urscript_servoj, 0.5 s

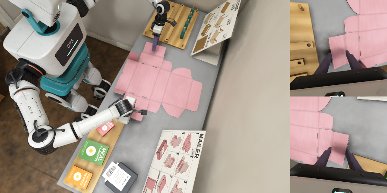R joints 101 39 -106 92 -72 71 -133, 500 -142 47, -1 24 -97, 4 -97 -24, 61. L joints 110 63 -117 90 -68 76 -157, 481 348 46, 1 -24 -97, 4 -97 24, 61. Torso joints 351. Base. Camera 629 -389 959, -9 37 -92, 94 34 5
servoj([1.7714, 0.6780, -1.8442, 1.5987, -1.2524, 1.2442, -2.3299]) # right
rq_move(134) # right
servoj([1.9217, 1.1057, -2.0427, 1.5638, -1.1866, 1.3183, -2.7390]) # left
rq_move(134) # left
set_torso([0.351])
set_base([0.000, 0.000, 0.0000])

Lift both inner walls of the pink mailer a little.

servoj([1.8762, 0.6174, -1.7402, 1.5551, -1.0868, 1.3034, -2.2884]) # right
rq_move(136) # right
servoj([2.0554, 1.0528, -1.9734, 1.5615, -1.0150, 1.4247, -2.6552]) # left
rq_move(136) # left
